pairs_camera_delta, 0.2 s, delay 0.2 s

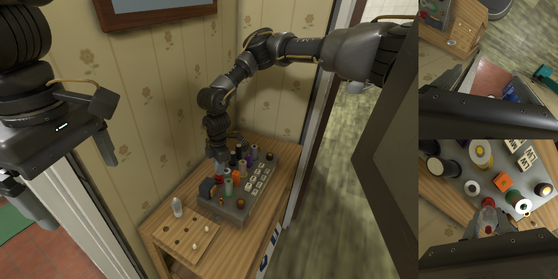R 37 113 788, 6 81 58, 45 49 -74, 35. L -188 69 300, 6 82 58, -28 57 -77, 110. Base. Camera 671, -6 -82 -58

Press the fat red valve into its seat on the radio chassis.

R: position x=+0 y=+4 z=+2 grip=-10 | L: position x=+0 y=+0 z=+0 | base forward=+0 left=+0 turn_left=+0.0
